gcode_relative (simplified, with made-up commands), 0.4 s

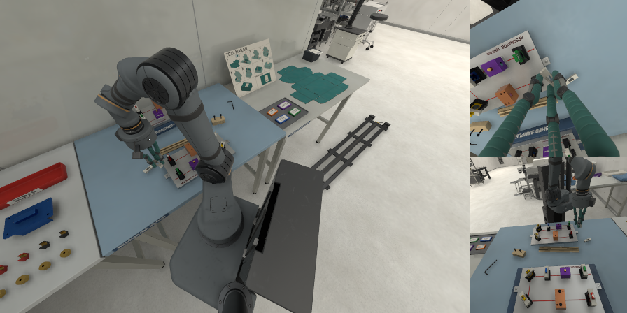R 421 -120 104, 1 1 -100, 16 99 1, 25. Base. Camera -33 101 666, 22 -54 -81, -93 -38 0

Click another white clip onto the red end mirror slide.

G91 G1 X-2.0 Y-54.0 Z-1.7 A0.1 B0.1 C-16.7 S16.6
